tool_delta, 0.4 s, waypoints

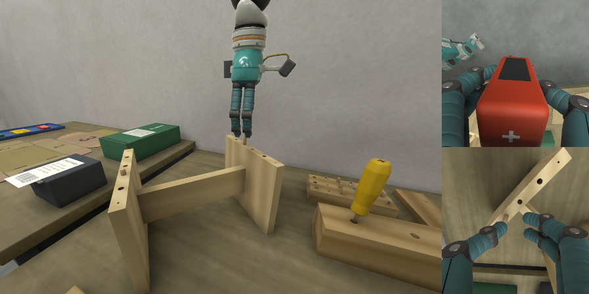R 53 91 338, 1 100 3, -33 4 -94, 20, tips 0 -19 145, 12 17 146, -12 18 147. L -527 -67 -33, -1 100 -2, -84 1 54, 35, tips 0 25 144, 12 -27 146, -12 -27 146. Base. Head 0 22. Camera 1067, 0 38 93, 100 0 0

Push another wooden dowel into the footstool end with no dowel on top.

R500501522500501501501t500500500i500500500m500500499 L500500499500500500485t500456474i500539482m500539482
